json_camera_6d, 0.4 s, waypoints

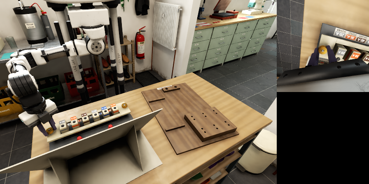R -367 157 610, 1 80 60, 57 -50 65, 27. Base. Camera 579, -1 -80 -60
{"arm": {"position": [-0.367, 0.157, 0.610], "rotation": [-0.821, -0.332, 0.464, 0.570, -0.497, 0.654], "gripper": 0.027}, "base": [0.000, 0.000, 0.000]}

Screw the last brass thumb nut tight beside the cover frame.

{"arm": {"position": [-0.367, 0.157, 0.610], "rotation": [-0.813, -0.340, 0.473, 0.582, -0.492, 0.648], "gripper": 0.042}, "base": [0.000, 0.000, 0.000]}
